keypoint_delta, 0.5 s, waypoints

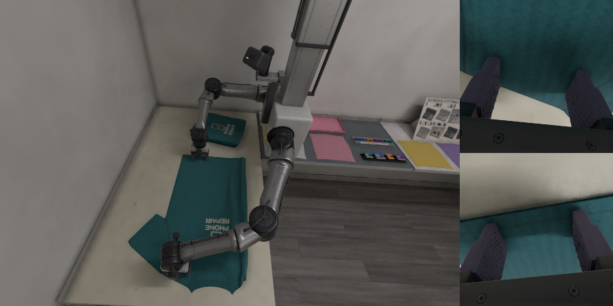R -117 915 831, 0 100 0, 100 0 -6, 70. L -144 914 225, 0 100 0, 100 0 -4, 70. Base. Camera 935, 5 72 69, 100 -7 0

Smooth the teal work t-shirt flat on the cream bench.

R500505501 L500504500
